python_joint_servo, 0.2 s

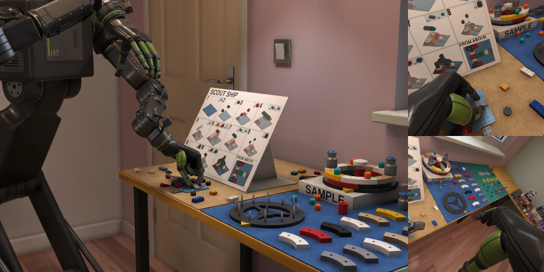R joints 75 43 -57 117 -125 99 -120, 492 -166 347, 0 0 -100, 100 0 0, 96, tips 15 -12 123, 21 106 124, 4 106 125, -13 107 122, -28 104 102. L joints 43 8 -76 73 -1 -85 135, 544 28 20, 37 -23 -90, -53 -85 0, 3, tips 16 -35 124, 15 -61 125, 7 -45 63, -10 -43 57, -22 -42 51. Torso joints 469. Base. Camera 1265 -1253 416, -47 87 -17, 88 47 -1
right.servo_j([1.301, 0.752, -0.992, 2.040, -2.187, 1.725, -2.096])
right.gripper.move(0.096)
right.move_thumb(0.015, -0.012, 0.123)
right.move_index(0.021, 0.106, 0.124)
right.move_middle(0.004, 0.106, 0.125)
right.move_ring(-0.013, 0.107, 0.122)
right.move_little(-0.028, 0.104, 0.102)
left.servo_j([0.751, 0.133, -1.323, 1.279, -0.009, -1.485, 2.353])
left.gripper.move(0.003)
left.move_thumb(0.016, -0.035, 0.124)
left.move_index(0.015, -0.061, 0.125)
left.move_middle(0.007, -0.045, 0.063)
left.move_ring(-0.010, -0.043, 0.057)
left.move_little(-0.022, -0.042, 0.051)
torso.move(0.469)
base.move(0.000, 0.000, 0.000)

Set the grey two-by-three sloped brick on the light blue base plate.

left.servo_j([0.749, 0.132, -1.322, 1.280, -0.011, -1.489, 2.355])
left.gripper.move(0.000)
left.move_thumb(0.017, -0.040, 0.123)
left.move_index(0.016, -0.055, 0.124)
left.move_middle(0.007, -0.045, 0.064)
left.move_ring(-0.010, -0.043, 0.056)
left.move_little(-0.022, -0.042, 0.052)
